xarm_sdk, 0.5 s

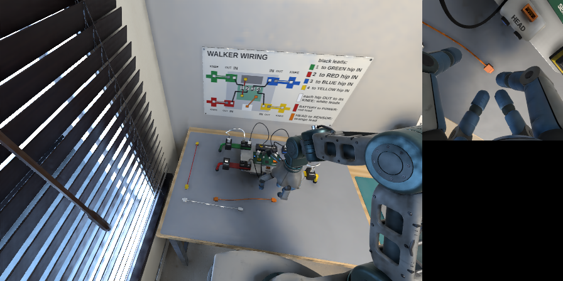R 439 -18 93, 0 -1 -100, 4 -100 1, 69, tips 0 -70 158, 20 0 157, 0 18 157, -20 0 157. Base. Camera 16 178 806, 65 13 -75, 19 -98 0
arm.set_servo_cartesian([438.8, -17.8, 93.3, 179.6, 0.1, 2.2])
arm.set_gripper_position(368)
arm.move_thumb(0.0, -70.2, 157.6)
arm.move_index(20.2, 0.0, 157.4)
arm.move_middle(0.0, 18.2, 157.3)
arm.move_ring(-20.2, 0.0, 157.4)
base.move(0.0, 0.0, 0.0)

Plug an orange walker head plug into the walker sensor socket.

arm.set_servo_cartesian([438.2, -17.9, 38.3, 179.7, -0.1, 2.4])
arm.set_gripper_position(367)
arm.move_thumb(0.0, -70.4, 157.9)
arm.move_index(20.4, 0.0, 157.4)
arm.move_middle(0.0, 17.4, 156.9)
arm.move_ring(-20.1, 0.0, 157.5)
